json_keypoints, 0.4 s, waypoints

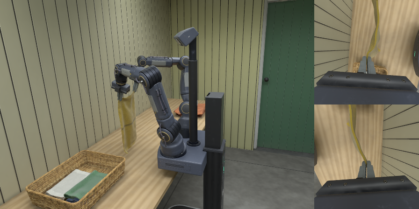R 443 -132 1262, 34 0 -94, 94 0 34, 2. L 442 79 1250, 32 -26 -91, -94 0 -34, 3. Base. Camera -350 1312 1612, 38 -88 -28, -92 -38 -5
{"right": {"points": [401.5, -131.5, 1374.6, 432.0, -131.6, 1258.0, 453.1, -131.6, 1265.6]}, "left": {"points": [403.5, 110.2, 1359.5, 431.6, 79.3, 1246.4, 453.2, 79.4, 1254.1]}, "base": [0.0, 0.0, 0.000]}

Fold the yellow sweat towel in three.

{"right": {"points": [338.3, -131.6, 1371.6, 360.3, -131.9, 1253.2, 379.6, -131.9, 1258.5]}, "left": {"points": [339.8, 110.0, 1357.0, 358.4, 79.0, 1241.9, 380.9, 79.0, 1247.9]}, "base": [-0.2, 0.1, 0.000]}
